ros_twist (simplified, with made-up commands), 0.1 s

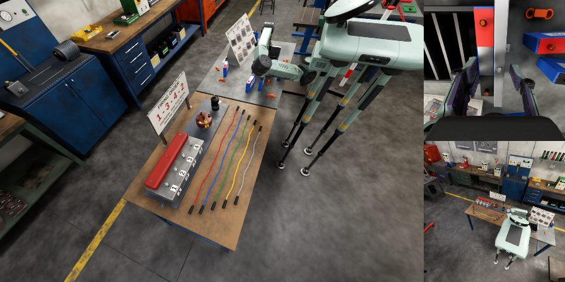R 544 -161 123, 0 -4 -100, -1 100 -4, 54. Base. Camera 334 1207 947, 28 -50 -82, -91 -40 -7

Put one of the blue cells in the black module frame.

twist: {linear: {x: 0.001, y: -0.005, z: -0.024}, angular: {x: 0.00, y: 0.00, z: 0.00}}
gripper: {position: 0.048}
cmd_vel: {linear: {x: 0.000, y: 0.000}, angular: {z: 0.00}}
